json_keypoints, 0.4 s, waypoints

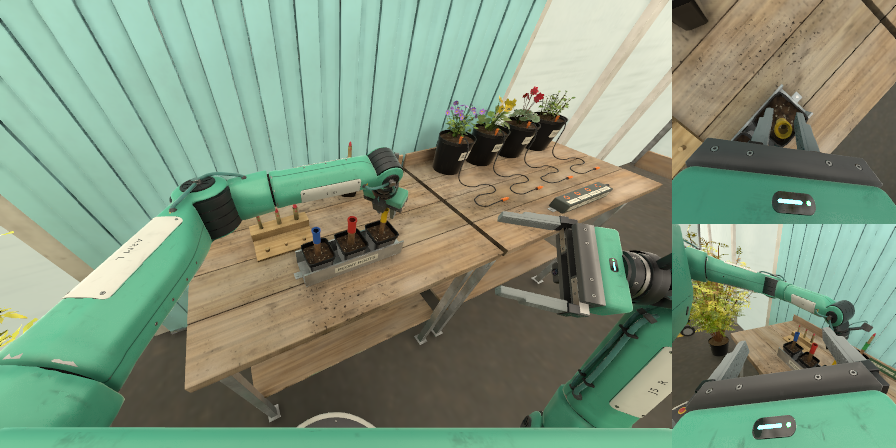R 358 -259 352, 34 94 -7, 88 -30 37, 110. L 674 -154 161, 34 -22 -91, -56 -83 -1, 32. Camera 138 -2 623, 72 0 -69, 0 -100 0
{"right": {"points": [317.1, -371.2, 360.7, 301.1, -239.6, 328.3, 415.7, -278.1, 376.2]}, "left": {"points": [633.5, -128.0, 271.1, 659.9, -175.8, 161.2, 688.7, -132.9, 161.6]}}

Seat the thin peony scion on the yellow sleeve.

{"right": {"points": [316.7, -371.5, 360.4, 300.8, -239.9, 328.0, 415.3, -278.5, 375.9]}, "left": {"points": [632.8, -128.4, 275.4, 657.0, -179.1, 165.3, 690.0, -130.0, 165.9]}}
